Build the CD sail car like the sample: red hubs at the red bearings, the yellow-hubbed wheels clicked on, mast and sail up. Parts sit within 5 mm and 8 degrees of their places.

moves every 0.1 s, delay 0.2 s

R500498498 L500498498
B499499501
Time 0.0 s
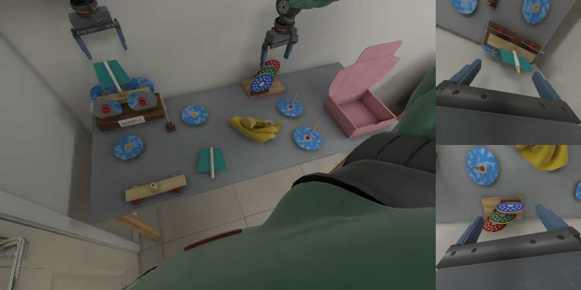C557 R557633438500600500412500453110e634509361 L403608413500600500412500453110e382484306

B496495504
B491489507
B486483511
B482477515
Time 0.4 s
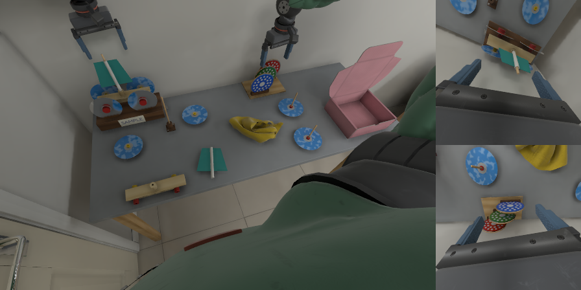C557 R558633437500600500412500453110e636509360 L403608413500600500412500453110e384484305

B478472519
B475467522
B472463524
B469460527
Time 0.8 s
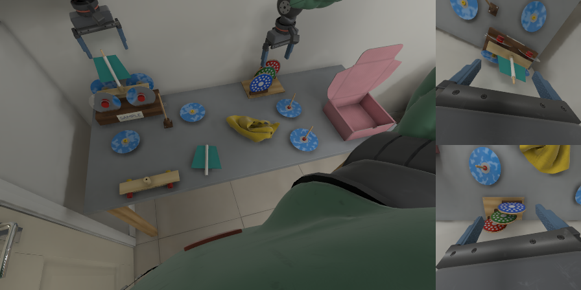C557 R558633437499600500411499453110e635510360 L404607413500600500412500453110e383483306

L498500499 B466457529
R499497498 B464453531
B463451532
B462450534
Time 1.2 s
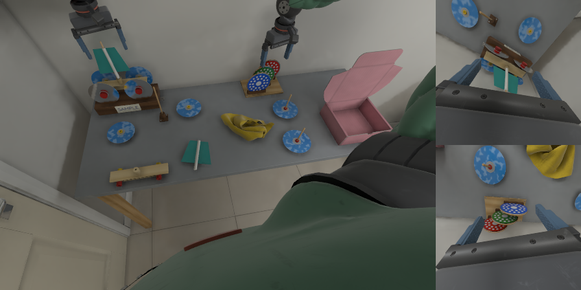C557 R558633438500600500412500453110e635509360 L403608413500600500412500453110e383484306

B462451533
B461450533
B463452532
B464453531
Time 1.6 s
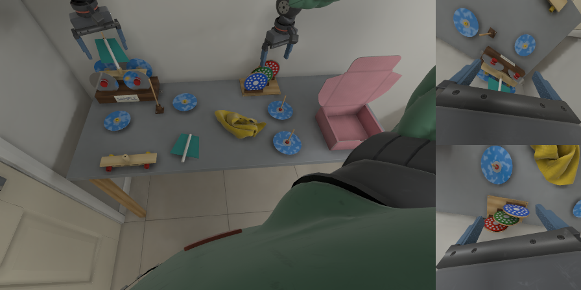C557 R557633438500600500411500453110e634509361 L403607413500600500412500453110e382484306

B465455530
B468459528
B471462525
B474466522
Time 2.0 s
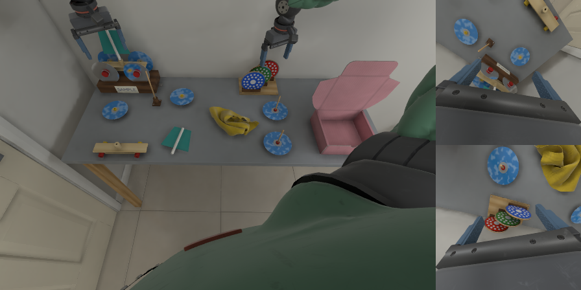C557 R557633438500600500412500453110e633509361 L402608414500600500412500453110e382484306

B477471520
B481476517
B485481512
B489487508
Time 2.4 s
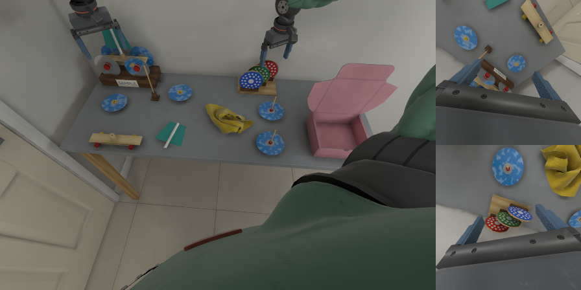C557 R557633438500600500412500453110e633509361 L402608414500600500412500453110e381484306

B494492505
hold
hold
hold
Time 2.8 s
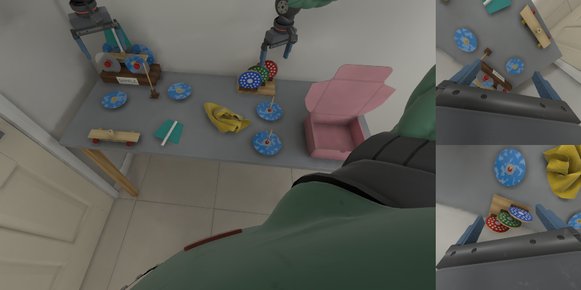C557 R556633438500600500412500453110e633509361 L402607414500600500412500453110e381484306

hold
hold
hold
hold
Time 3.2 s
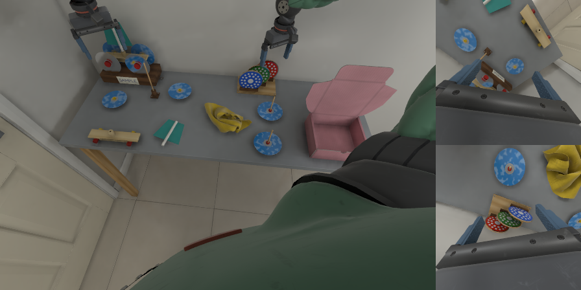C557 R557633437500600500412500453110e635509360 L403608413500600500412500453110e383484306

hold
hold
R499498498500500500460 L499499498500500500460e499514508
R499498498501498500460 L499499497500500500460e494517507
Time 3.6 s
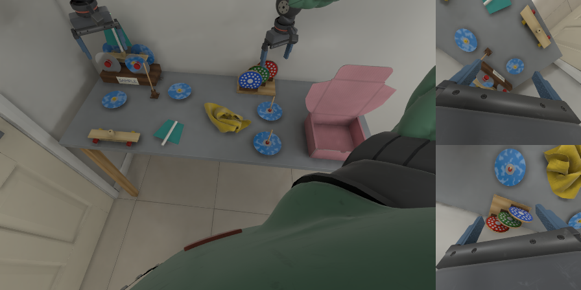C557 R557633438500600500412500453110e634509361 L403608413500600500412500453110e382484306

R500497497502489499460 L497504494500502499460e485522504
R501496496503480497460 L494509491500504499473e478528502
R501497494504474496460 L491514488500506498500e473533500
R501499494504472496500 L490515487501507498500e471534498
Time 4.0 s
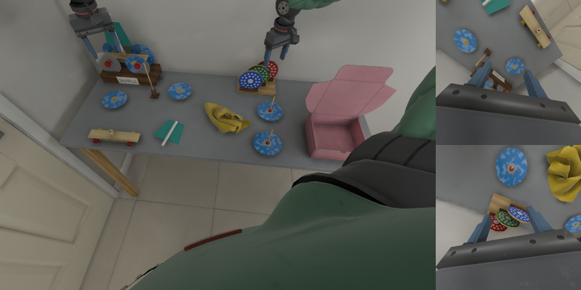C557 R557633437501600502419502441070e634509360 L402610412501600500410500456068e375488304

R502501493505470496500 L489516486501507498500e471534497
R502502493505470496500 L490515486501507498500e472534496
R502504491505470496500 L491516485502507498500e473536496
R503505491505471496500 L491516486502507499500e474536494
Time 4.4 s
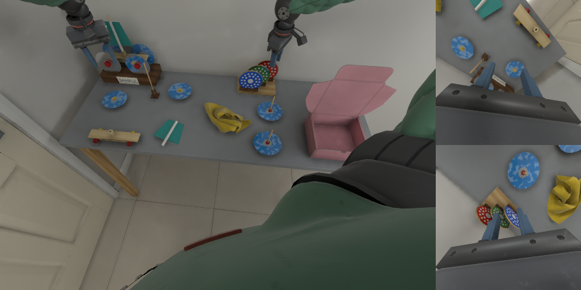C557 R558634435504599510451511413036e637510358 L398617407504600500406503465055e363498300

R503506489506471496500 L491516485503507499500e474537493
R502505489506471496500 L491516485503507498500e475535491
R503505488507471495500 L492517484503507498500e476536490
R503507488507470495500 L492517484504507499500e476537488
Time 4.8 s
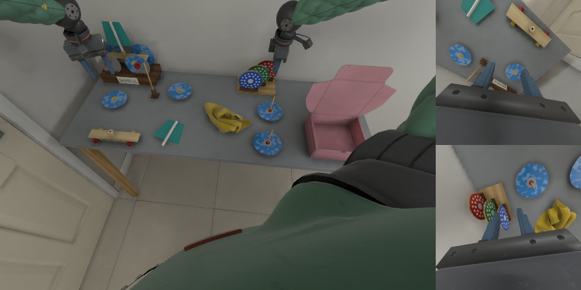C557 R559637432503598520492520402036e641512355 L394624401506600504403506475055e350509293

R504508487508470495500 L492517483504507499500e477537487
R504508486508471495500 L492515484505507499500e482527488
R505509484509471494500 L492516483505507499500
R505508485510472494500 L493515483505507499500
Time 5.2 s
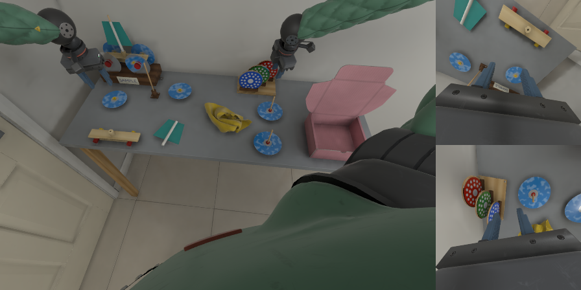C557 R561641427499595531535530411036e648515351 L391632395508599509401509486055e340520286

R506510484511473493500 L493517483506507499500
R506509483512473493500 L493516483506506500500e486523487
R505510482512473492500 L493516482506506500500e483529483
R505510481513474492500 L493516482507507500500e484525482
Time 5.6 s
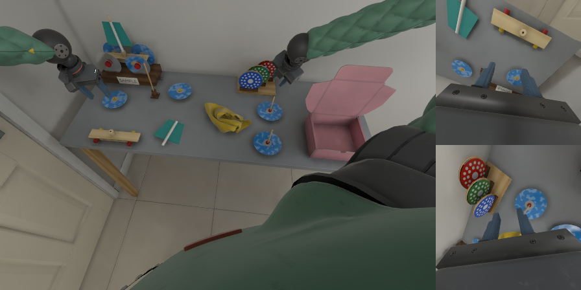C557 R562646421493590544569536438036e654519345 L388639389510598516401510496055e333525279

R506511480514474492500 L493516482508507500500e488518485
R507511480515475492500 L494514483508506501500e490513486
R507512480516476491500 L495515481508506501500e490515486
R506513478517476490500 L495516481508507501500e490514485
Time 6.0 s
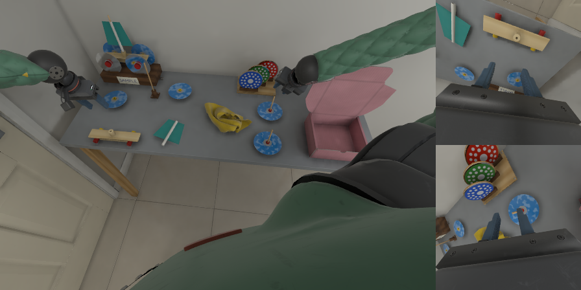C557 R565651414484581557590535476036e660523340 L386645382511596525401510507055e327532270

R506515478519477490500 L494517481509507501500e490514484
R505515480519478490500 L495516482510506501500e492514486
R503518485520480490500 L496518483510505501500
R501522491520481490500 L496521483509506502500
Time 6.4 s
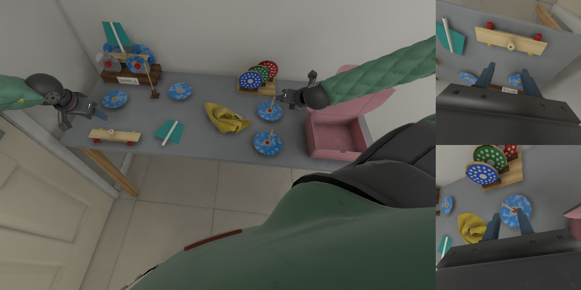C557 R567657406473568568596524514036e664529336 L384653376512592536402506517055e322536262

R497524498518484491500 L498521487508505502500
R495523503516487492500 L499519491508504501500
R496515503511493495500 L500513494505503501500
R498506502505497498500 L499506496503501500500
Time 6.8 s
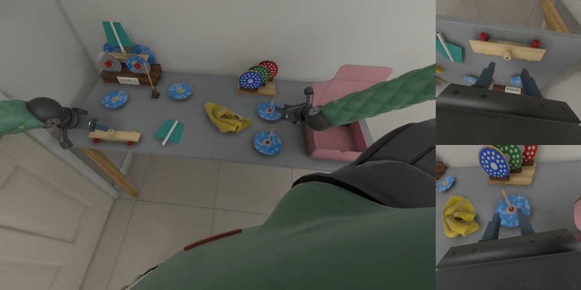C557 R566668405464553577591504541036e667546333 L383661371513588546403501525055e318545255

R499500501 L499501498501500500500
hold
hold
hold
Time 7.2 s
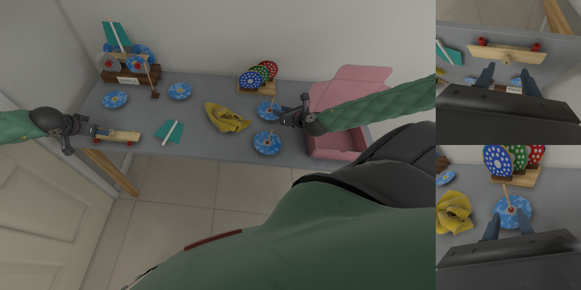C557 R566670406463550578590500543036e668551331 L383663370513587548403500526055e318547254

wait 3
R500497497 L500498498
R500496497 L500497497
hold
hold
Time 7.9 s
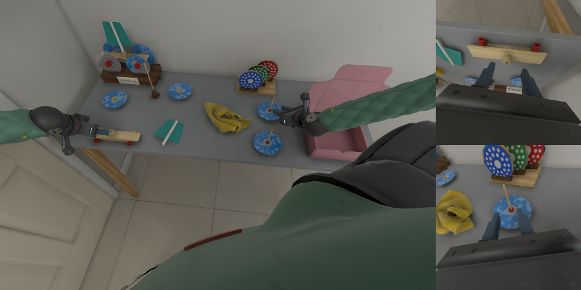C557 R566669406463550578590500543036e668550332 L383663370513587548403500526055e318547254

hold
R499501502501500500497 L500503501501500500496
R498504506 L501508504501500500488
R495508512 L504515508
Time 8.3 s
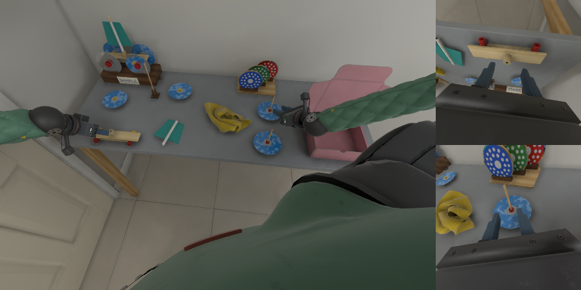C557 R566670406463550578590500543036e668551332 L383663370513587548403500526055e318547254

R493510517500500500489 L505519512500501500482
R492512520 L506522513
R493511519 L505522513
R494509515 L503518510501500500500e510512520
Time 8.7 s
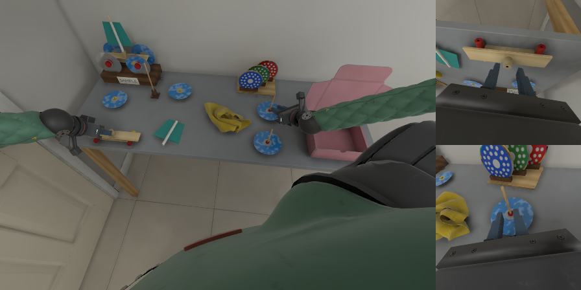C557 R563674413462550578590500543022e669563329 L385672375514587548404500527036e320553260

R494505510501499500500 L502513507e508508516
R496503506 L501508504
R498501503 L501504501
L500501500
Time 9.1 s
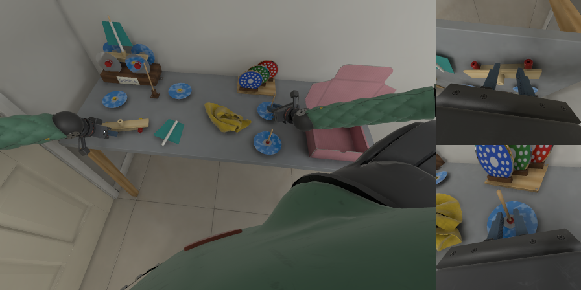C557 R561678418462549578590500544022e668571327 L386678378514586549404500527036e323556264

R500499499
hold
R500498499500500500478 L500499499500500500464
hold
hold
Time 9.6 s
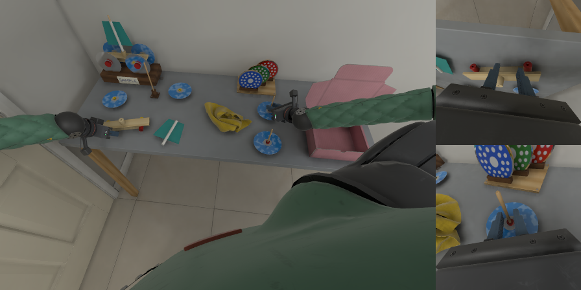C557 R560678419462549578590500544022e668572327 L386678379514586549404500527036e323557265

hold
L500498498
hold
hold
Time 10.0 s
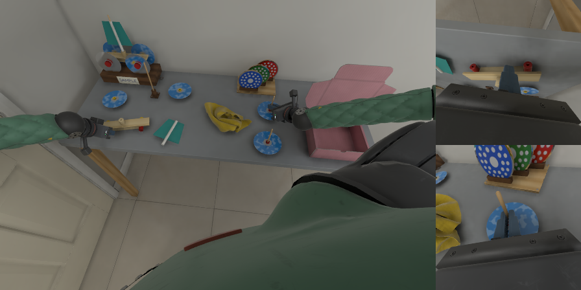C557 R560678419462549578590500544004e668572327 L386678379514586549404500527000e323557265

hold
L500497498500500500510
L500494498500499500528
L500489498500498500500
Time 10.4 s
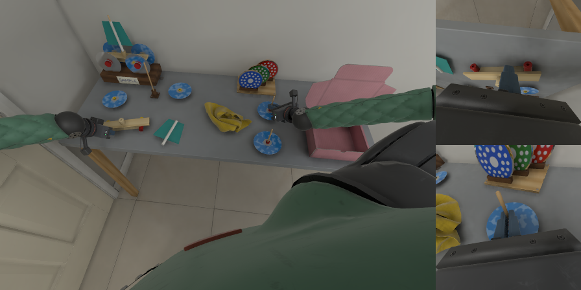C557 R560678419462549578590500544004e668572327 L386678379514586549404500527000e323556265

L501485498501497500527
L503483499501496500500
L505485502500494500500
L507488509500493500500
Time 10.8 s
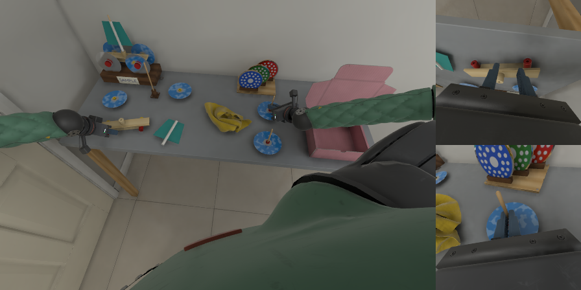C557 R560678419462549578590500544004e668572327 L386674379512586550403500524050e322555263

L510492514500491500500
L511498518500490500500
L510502520500491500486
L508508519501493500500
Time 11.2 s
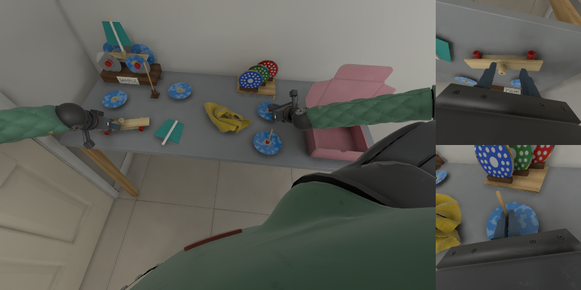C557 R560678419462549578590500544004e668572327 L390670383506586550401500512050e324558268

L506512516501496500500
L502515512500498500500
L500513510
L500510505
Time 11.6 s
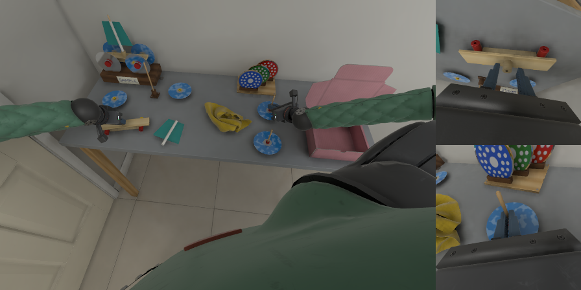C557 R560678419462549578590500544004e668572327 L393674391502586551400500504036e329563274

L500506503
hold
L500499499
L500499498500500500464
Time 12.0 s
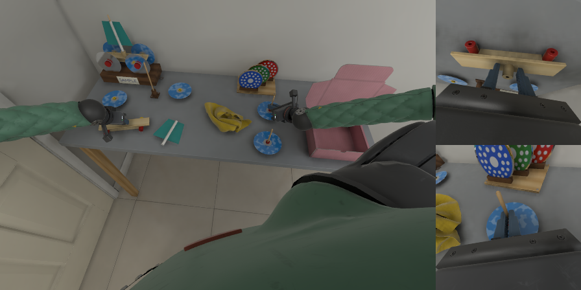C557 R560678419462549578590500544004e668572327 L393678394502586551400500504036e330565276

hold
hold
hold
hold
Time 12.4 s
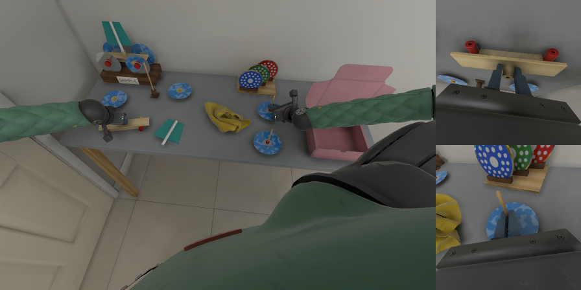C557 R560678419462549578590500544004e668572327 L393678394502586550400500504020e330565276

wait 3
R501497498 L500497499
R501493498 L500493499500499500500
R500485499 L504482498498497498500
R500477499501500499500 L509472496495494496500e505481511
R498475498504499497500 L519469494489488494500
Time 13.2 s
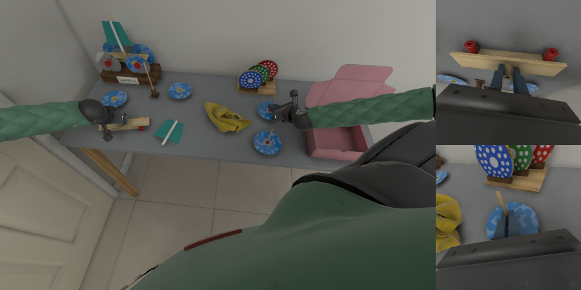C557 R560676419462549578590500544004e668569327 L393677394501587550400500503020e330564276

R496477497509497495500 L528470492485482491500
R494478497515495492500 L535473491482479490500
R491476496519493490500 L536475491482478490500
R488475494521493488500 L536476492482477491500
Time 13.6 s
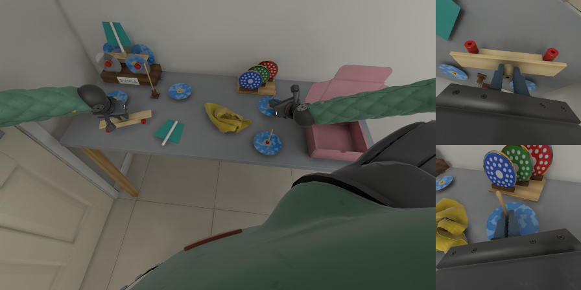C557 R559668419462545581588491546004e668564329 L402666392502593536402509482020e333556283

R486473494523492486500 L536477491482476492500
R485471493524492485500 L537477491483476493500
R484470493525491485500 L538477491483476494500
R484470493526491485500 L539478491483476495500e525497528
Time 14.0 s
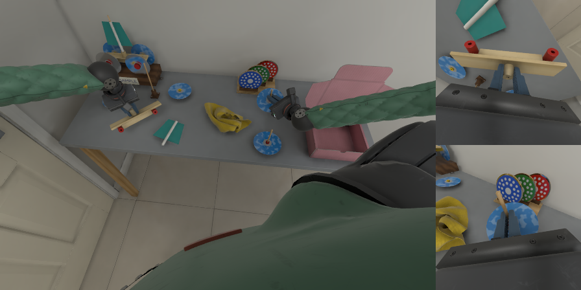C557 R554658417459526588579462548004e668567328 L416656389506599513415512448020e340553291

R484471493525491486500 L539480492484476496500
R483470492526491486500 L540480492484475497500
R483469492525492487500 L540481491484476497500
R482469491526492487500 L542482491485476497500
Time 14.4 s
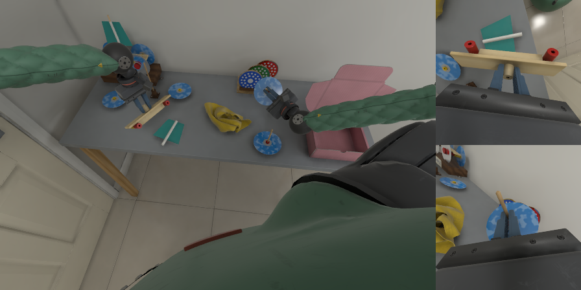C557 R548646415451503587562430537004e668569327 L433648386512599492440501420020e348551301

R482468491526491488500 L544483491484475498500
R483469490525491489500 L545483492484474499500
R484469491524492490500 L545484493484475499500e527505522
R484469491524492491500 L548485492484475499500e528504521
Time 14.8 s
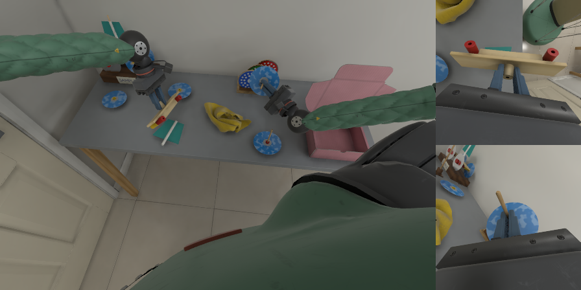C557 R540634411440482578544411514004e668569327 L451641383521595475471482406020e357551309

R485471491522493493500 L549486492484475500500
R487472490520493495500 L550486492483475500500
R489478490516494497500 L550490492483476499500
R491479491512496498500 L553489492483475499500
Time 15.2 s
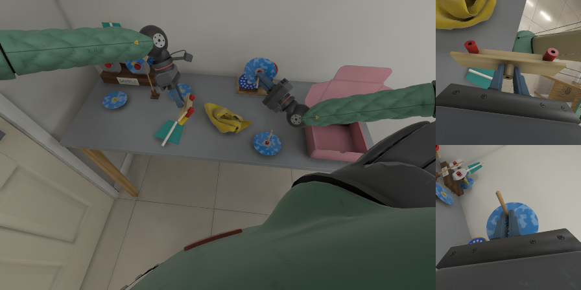C557 R534624408430467563533406487004e667572328 L471637380532587463505460409020e366554316

R494485490507498499500 L554491492482475500500e527513516
R497489490503499499500 L553493493482477499500e527514515
R498490491 L552495494483478498500e527518514
R499490491 L546496494485481498500
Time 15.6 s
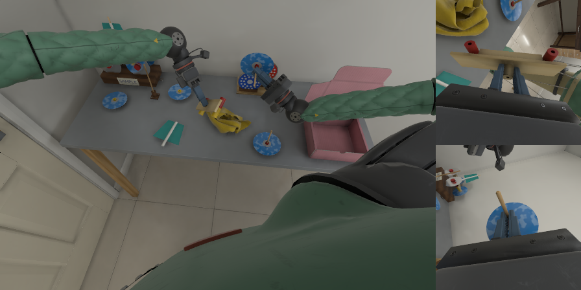C557 R531616405426460554532408475004e667568328 L493632377547576456535438429020e376557321

R499492490 L539498494486484498500
R499493491 L524499496491490499500
R498493493 L513498498496495499500
R498495495
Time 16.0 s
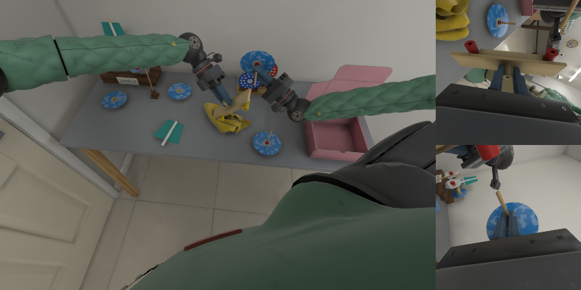C557 R530613401425460553531408475004e667564329 L511632376561565455548425455020e382562325

L501499498
L499499498500500500500
hold
hold
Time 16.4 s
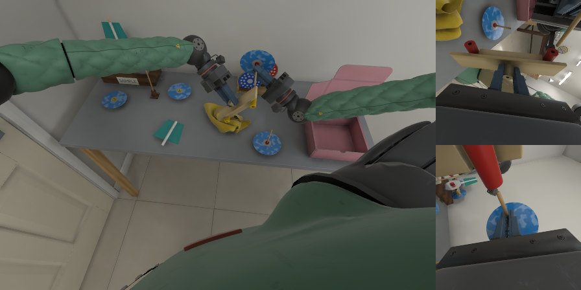C557 R530612400425460553531408475005e667563329 L513632376562564455549423458020e382563325

R500498497501500500500
R500498495
R499499493
R499499491500499500500
R499500490
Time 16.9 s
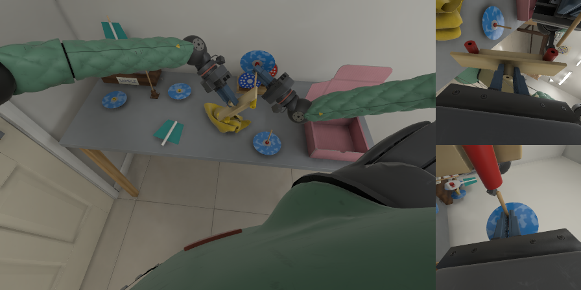C557 R530612399425460553531408475005e667563329 L513632376562564455549423458020e382563325

R499500490
R499500491501500500500
R499499492
R499499494
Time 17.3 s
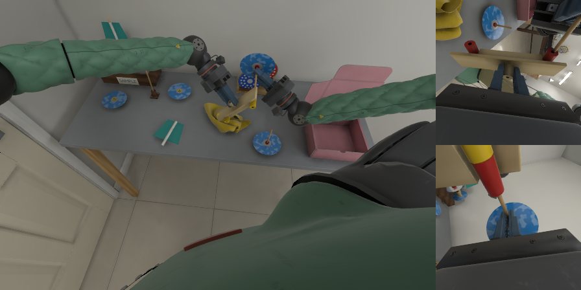C557 R530613397425460553532408475005e667562329 L513632375561564454548424457020e382563325

hold
R500499497
hold
hold
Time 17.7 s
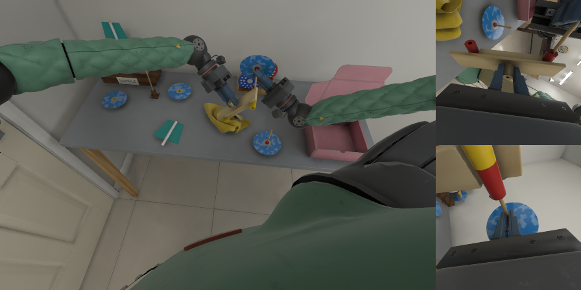C557 R530613395425459553531409474005e667563329 L513632376562564455549423458020e382563325

R499499495
R499500492
R498501487
R497501483
R497502482
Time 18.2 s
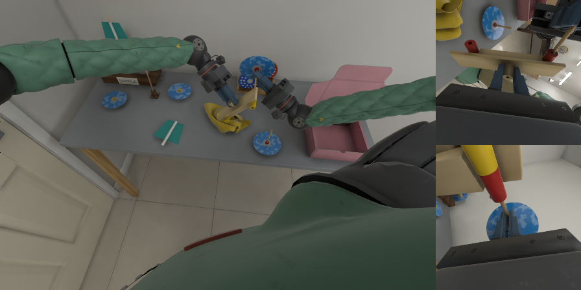C557 R529614394425459553531409474005e667563329 L513632376562564455549424458020e382563325

R497502483
R498501486
R499500489
hold
